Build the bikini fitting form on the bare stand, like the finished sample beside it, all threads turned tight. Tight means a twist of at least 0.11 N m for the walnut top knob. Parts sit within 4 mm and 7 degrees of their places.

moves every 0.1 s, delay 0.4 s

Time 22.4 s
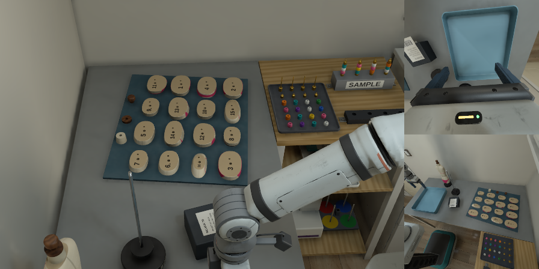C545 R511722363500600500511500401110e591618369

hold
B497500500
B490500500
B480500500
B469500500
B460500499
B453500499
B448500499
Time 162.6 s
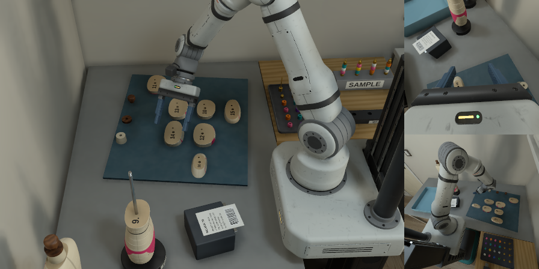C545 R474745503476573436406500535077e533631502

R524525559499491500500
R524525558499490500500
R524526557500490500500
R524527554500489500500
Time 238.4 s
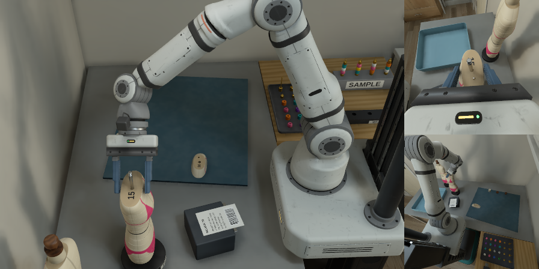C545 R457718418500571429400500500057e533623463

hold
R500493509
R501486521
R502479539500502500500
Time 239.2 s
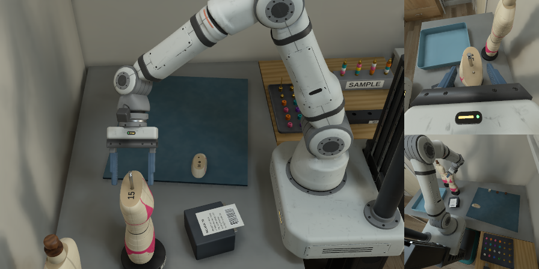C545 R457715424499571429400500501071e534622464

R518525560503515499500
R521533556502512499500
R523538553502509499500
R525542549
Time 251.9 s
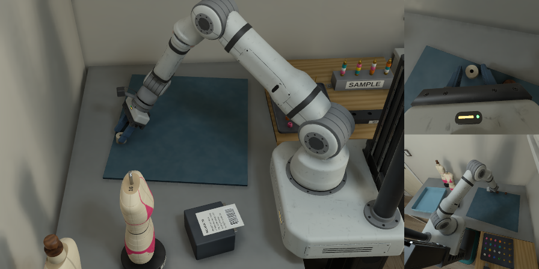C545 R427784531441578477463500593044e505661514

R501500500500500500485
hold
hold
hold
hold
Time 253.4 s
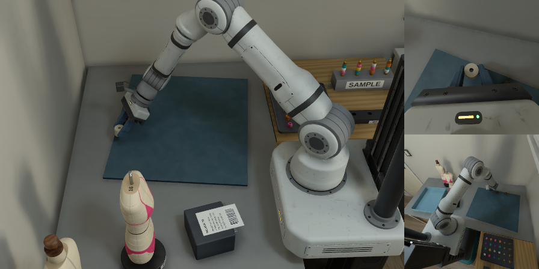C545 R428773526442578475460499591034e508654509

R514453447501481499500
R514452447501481500500
R514452447500480500500
R514452447500479500500
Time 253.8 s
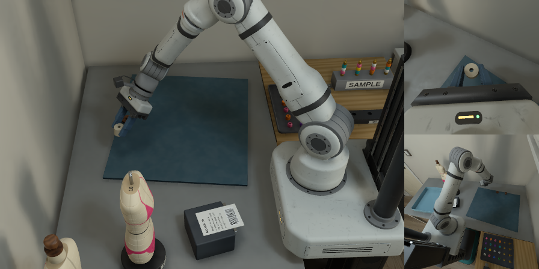C545 R433754506450579464439498580034e516639497

R514451448500479500500
R514451448501479500500
R514450449501479500500
R514450450500479500500
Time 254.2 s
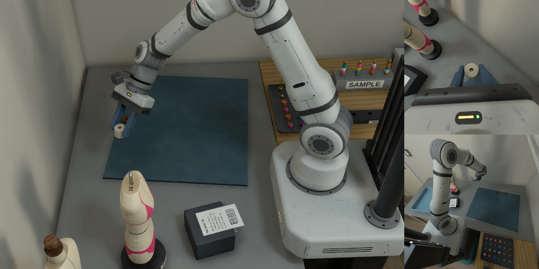C545 R439735484461579453421497561034e527628485

R514451450500478500500
R515454447500479501500
R515460444500481501500
R515474442500487500500
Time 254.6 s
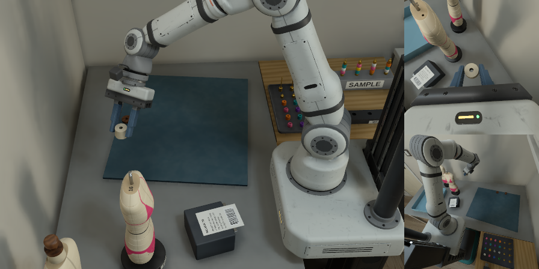C545 R445715463476581446407496535034e537622475

R514490443499492500500
R511502451499496500500
R509507463
R506510475
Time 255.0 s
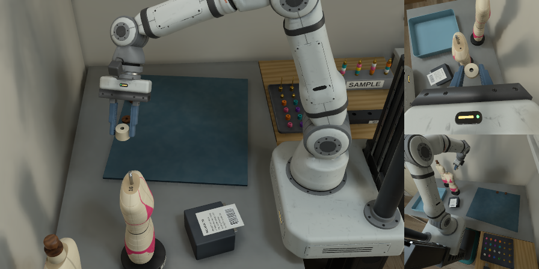C545 R451697442491581442400495507034e543619468

R504511485
R502507493
hold
hold
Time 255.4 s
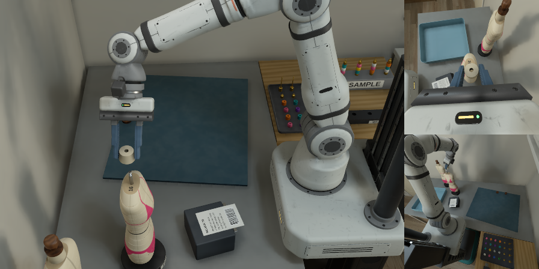C545 R456696422496581441400495499034e546618463

hold
R500501500
R500503500
R500507500
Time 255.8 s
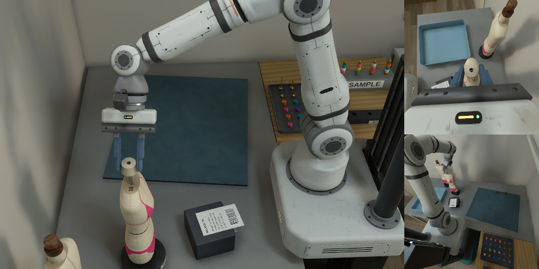C545 R457698418496581441400495500034e546618462

R500510500
R500511500
R500512500
R500514501497500498500
R500516501495500495500
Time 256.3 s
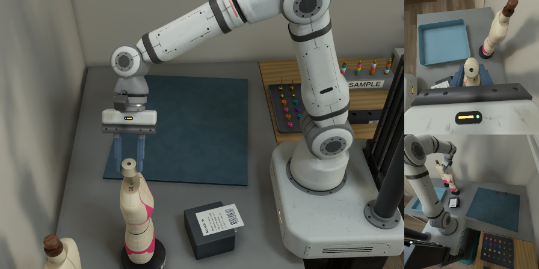C545 R457700418496581441400495500034e545618462

R499515501496500495500
R500512500
R500507500
R500504500
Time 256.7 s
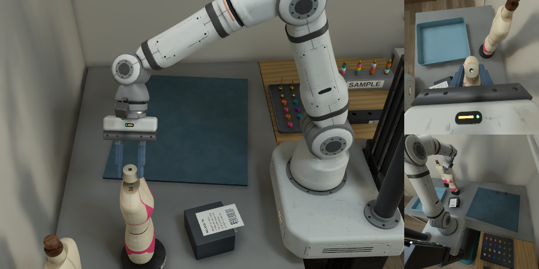C545 R457705418497580440400496500034e543619462

hold
hold
R500500500500500500514
hold
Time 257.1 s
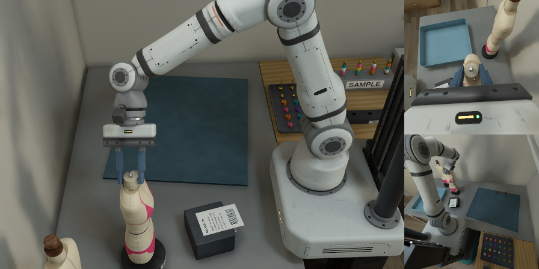C545 R457710418500578437400500500034e538621462

hold
hold
hold
R500492510
R500485521
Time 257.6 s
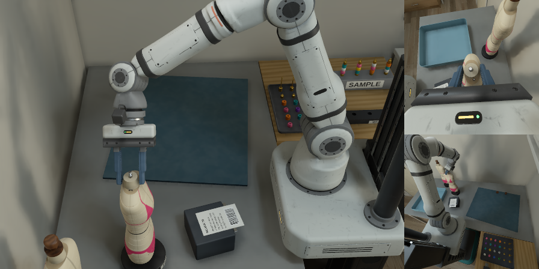C545 R457710418500578437400500500044e538621462

R501478538500496500500
R502477550499491500497
R504484560499482500500
R506495565499473500500
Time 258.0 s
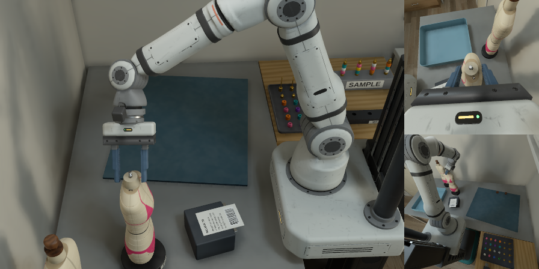C545 R457708421500578437400500500048e538620462

R505506567499467499500
R504513567499463499500
R502519566499462499500
R501523564499462499500
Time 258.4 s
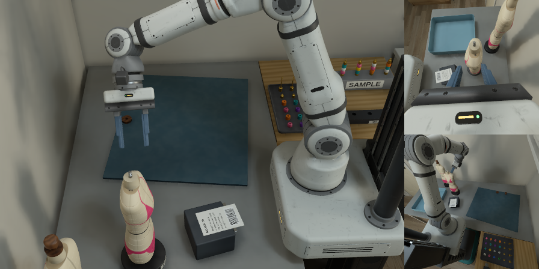C545 R458701441511577437402500482045e539620468

R498527563499462498500
R495530562499461498500
R492533561499461498500
R490535561500461499500
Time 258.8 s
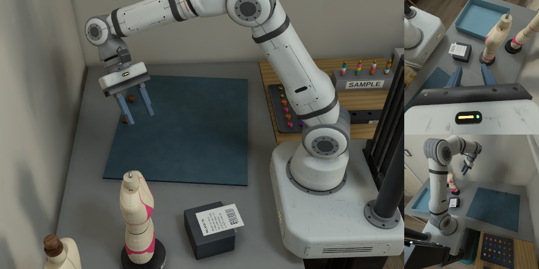C545 R459706468540576449422500437045e523629477

R488538560500461499500
R486539559500461499500
R483542558501462498500
R482543557501462499500
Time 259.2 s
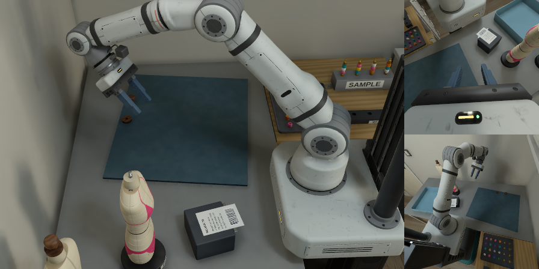C545 R457718494563574476465499406045e506643484

R480544555501462499500
R478544554501462499500
R476546552501462500500
R475547551501463500500
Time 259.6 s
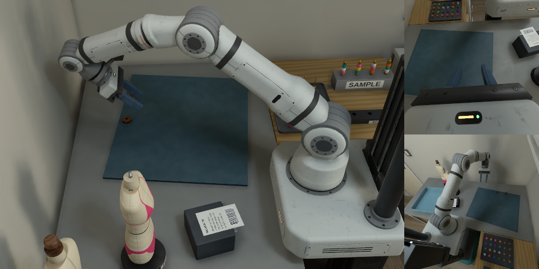C545 R451734518568573511516500401045e496657487

R475547548501464500500
R476547543501467500500
R480545533501473500500
R486540522501481500500
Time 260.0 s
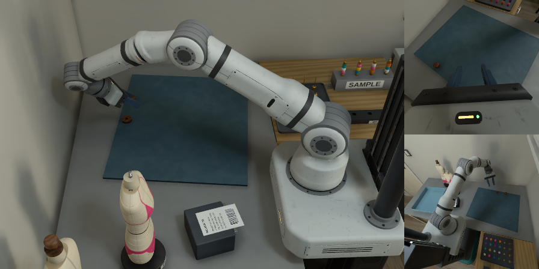C545 R442752539554572543563500422045e490667490

R491531512500489501500
R496521505500494501500
R499511501
hold
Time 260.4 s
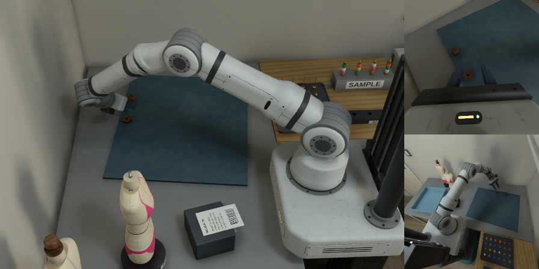C545 R433770555533571562588499453045e487675494

hold
hold
R498506501
R497512502
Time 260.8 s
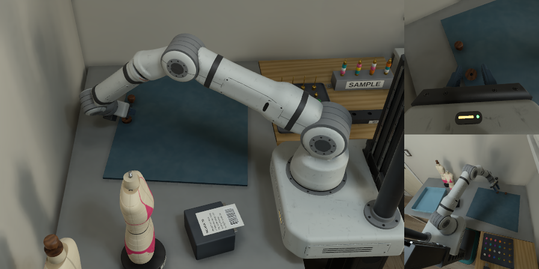C545 R432777557528571565592500460045e485680495

R498517502
R499516501
R500513500
R500511499
R500506499
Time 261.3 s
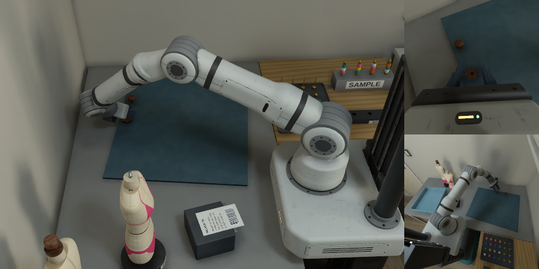C545 R431780558528571565592500460045e485682496

hold
hold
R501500500500500500477
hold
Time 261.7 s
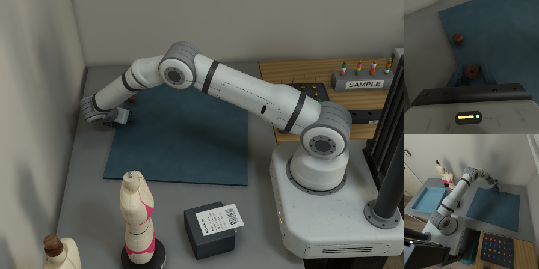C545 R431786558528571565592500460045e483687496

hold
hold
hold
hold
hold
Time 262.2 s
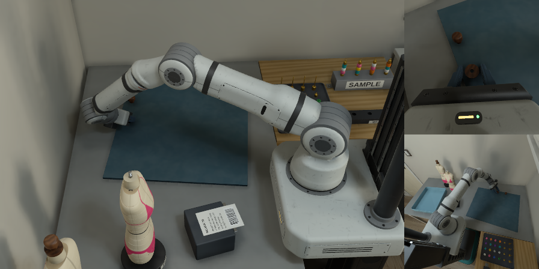C545 R431786558528571565592500460037e483687496

hold
R500487500
R501474498500502500500
R507462488499508500500
R514459476499516500500
R521458460498527500500
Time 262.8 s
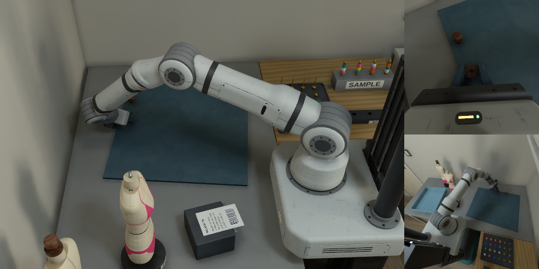C545 R431786558528571565592500460033e483687496

R527460447498535500500
R528460440498540500500
R527460438498541500500
R523459437498541500500
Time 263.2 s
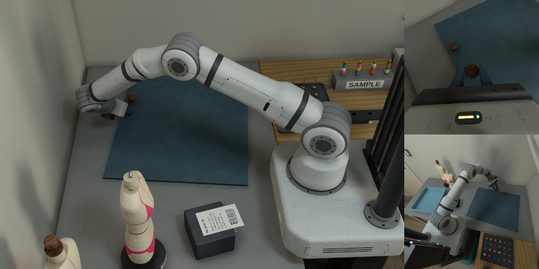C545 R435771552537571559585500447033e486678494

R520458437498541500500
R517457437498541501500
R514457437498541501500
R512457437499541500500
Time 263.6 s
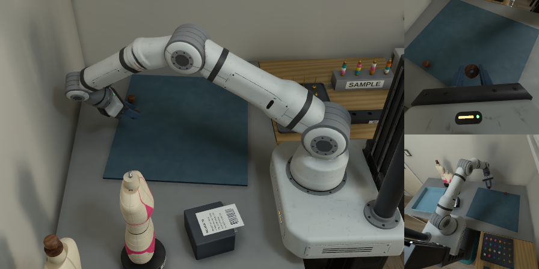C545 R446755528561574530545499411033e488669489

R509456437499541500500
R506456438499542500500
R504455438498542501500
R501455439498541500500
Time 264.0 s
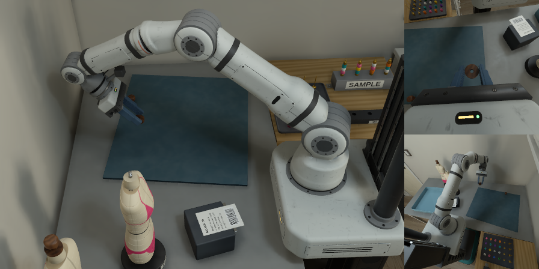C545 R452738502566575492491498400033e494658486

R499455439499541500500
R497455440499541500500
R497455441499541501500
R497457441499539501500
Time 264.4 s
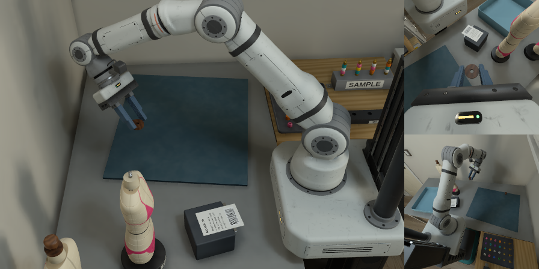C545 R455720477550575457438496421033e506643482

R497463439499535500500
R501476437499526500500
R505489438499517500500
R507501448499509500500
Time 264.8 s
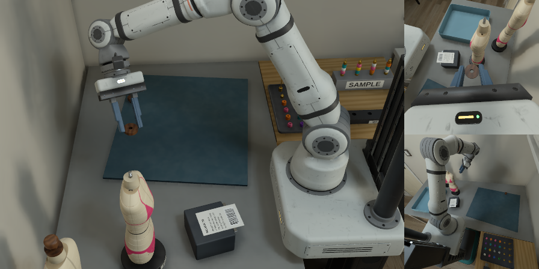C545 R454703453519575437406495466033e525627475

R507507460
R505511474
R504511483
R502507492
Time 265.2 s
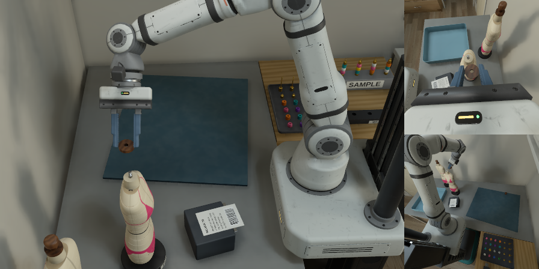C545 R455694428497574433400495498033e542619466

hold
hold
hold
R501501499
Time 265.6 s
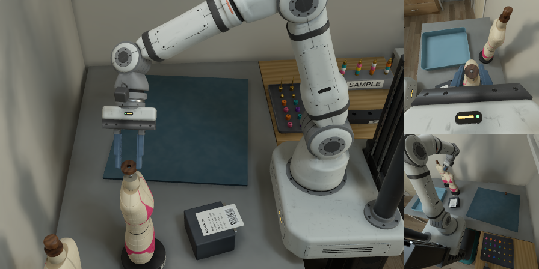C545 R457698418497574433400495500033e544618463

R501502499
R501506499
R500509499
R500510500
R500508500
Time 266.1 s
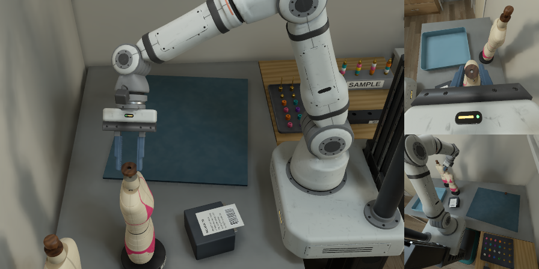C545 R457699418497574433400495500033e544618463

R500506500497500497500
R499505500495500495500
R499505501496500496500
hold
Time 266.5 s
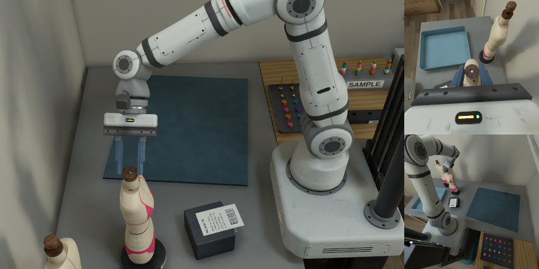C545 R457702418497574433400495500033e543619463

R501502500500500500500
hold
hold
R500501500500500500514
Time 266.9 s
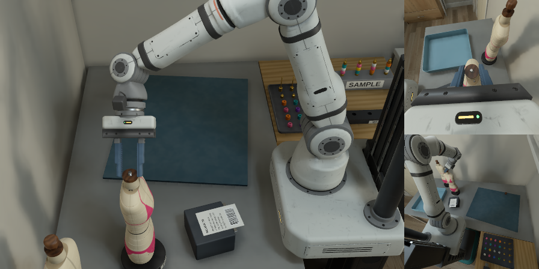C545 R457704418500571429400500500033e540620463

hold
R500500500
hold
hold
hold
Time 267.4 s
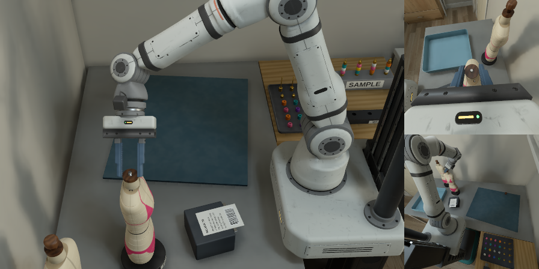C545 R457704418500570429400499500033e539620463

hold
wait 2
R500494510
R500487523
R500481540501499500500
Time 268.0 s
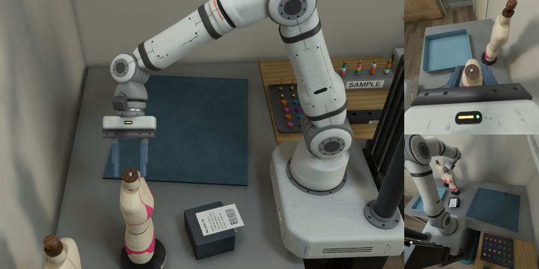C545 R457704418500570429400500500047e539620463

R499482552502496500492
R497496560505492500500
R495513563507488500500
R494528563508486500500
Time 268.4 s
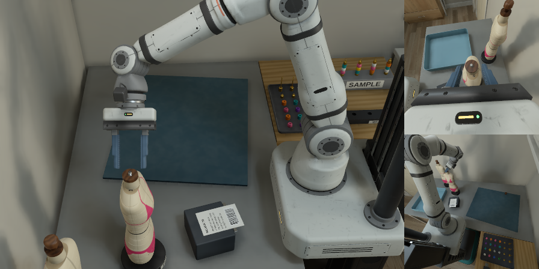C545 R457701424500571429400500500047e541620465

R494535561509484501500
R494537561509483502500
R493537560509483503500
R492537561509483503500
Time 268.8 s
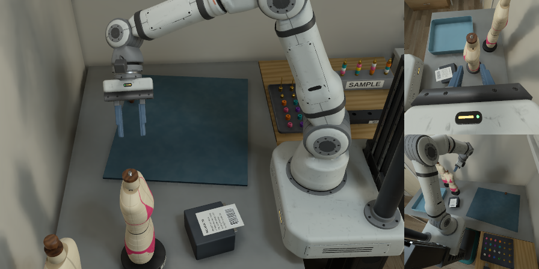C545 R456701448508575435401500488039e537621471

R492537561510482504500
R492536562510482504500
R491535562509482505500
R491535562508483506500
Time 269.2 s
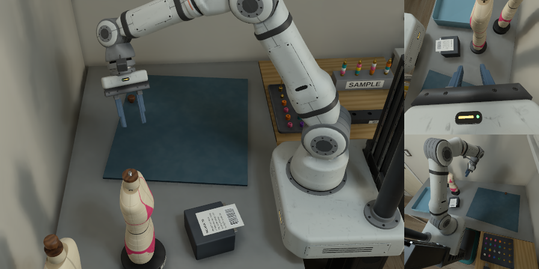C545 R453715473519583447406499466039e525628479

R490535563508483506500
R490534563508482507500
R489533563508482507500
R488532563508482508500
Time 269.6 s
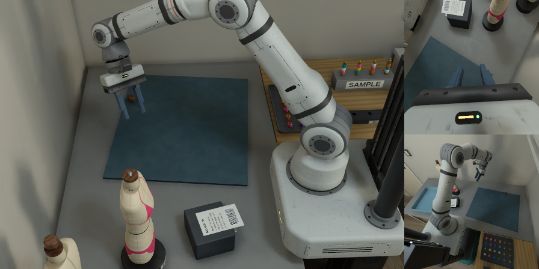C545 R449729498525590463417500444039e514637488

R487532563507482508500
R487532563507481508500
R487531563506481509500
R486530563505481510500
